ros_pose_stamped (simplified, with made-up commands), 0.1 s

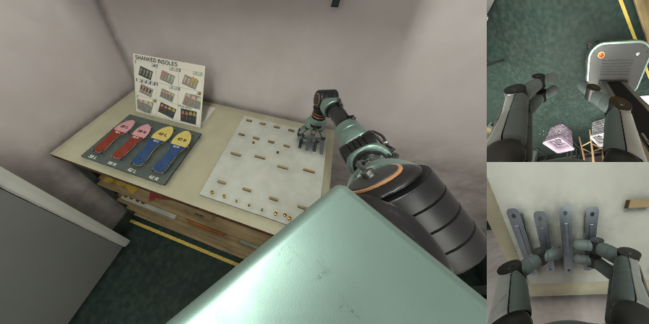R 436 -676 865, 0 0 -100, 83 56 0, 14, tips 0 -16 129, 12 15 131, -12 15 131. L 207 289 774, -3 13 -99, -11 -99 -12, 30, tips 0 24 145, 12 -23 147, -12 -23 147. Base. Head -36 52. Camera 112 -46 1512, 50 -36 -79, -59 -81 0
right_pose: {position: {x: 0.4358, y: -0.6757, z: 0.8654}, orientation: {x: 0.470, y: 0.883, z: 0.001, w: 0.002}}
right_gripper: {position: 0.0137}
right_thumb: {thumb_x: 0.0000, thumb_y: -0.0159, thumb_z: 0.1291}
right_index: {index_x: 0.0115, index_y: 0.0149, index_z: 0.1307}
right_middle: {middle_x: -0.0115, middle_y: 0.0150, middle_z: 0.1308}
left_pose: {position: {x: 0.2072, y: 0.2895, z: 0.7742}, orientation: {x: -0.996, y: 0.053, z: 0.017, w: 0.062}}
left_gripper: {position: 0.0299}
left_thumb: {thumb_x: 0.0000, thumb_y: 0.0242, thumb_z: 0.1454}
left_index: {index_x: 0.0115, index_y: -0.0229, index_z: 0.1467}
left_middle: {middle_x: -0.0115, middle_y: -0.0229, middle_z: 0.1467}
base: {forward: 0.0000, left: 0.0000, turn_left: 0.000}
head: {pan: -0.630, tilt: 0.908}

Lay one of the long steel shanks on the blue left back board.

right_pose: {position: {x: 0.4359, y: -0.6761, z: 0.8577}, orientation: {x: 0.470, y: 0.883, z: 0.000, w: 0.003}}
right_gripper: {position: 0.0138}
right_thumb: {thumb_x: 0.0000, thumb_y: -0.0166, thumb_z: 0.1290}
right_index: {index_x: 0.0115, index_y: 0.0151, index_z: 0.1307}
right_middle: {middle_x: -0.0115, middle_y: 0.0151, middle_z: 0.1309}
left_pose: {position: {x: 0.2070, y: 0.2894, z: 0.7742}, orientation: {x: -0.997, y: 0.053, z: 0.017, w: 0.062}}
left_thumb: {thumb_x: 0.0000, thumb_y: 0.0237, thumb_z: 0.1449}
left_index: {index_x: 0.0115, index_y: -0.0233, index_z: 0.1462}
left_middle: {middle_x: -0.0115, middle_y: -0.0233, middle_z: 0.1462}
base: {forward: 0.0001, left: 0.0000, turn_left: 0.000}
